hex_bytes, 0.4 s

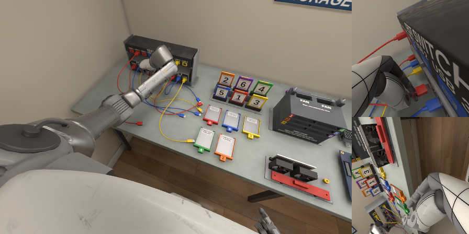R 275 546 8, -43 -32 85, 22 87 44, 9, tips 16 33 135, 16 68 135, 7 47 80, -11 44 71. L -159 582 728, 1 97 23, 94 7 -34, 0, tips 17 -42 134, 18 -59 135, 7 -49 67, -11 -47 60. Base. Head 22 55. Camera 635, 0 82 57, 100 0 0

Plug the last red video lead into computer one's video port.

800800800800800800EAC80080080080080080080080080080080080081C805802800800800FFF800800800800800800800800800800800800800800800800800
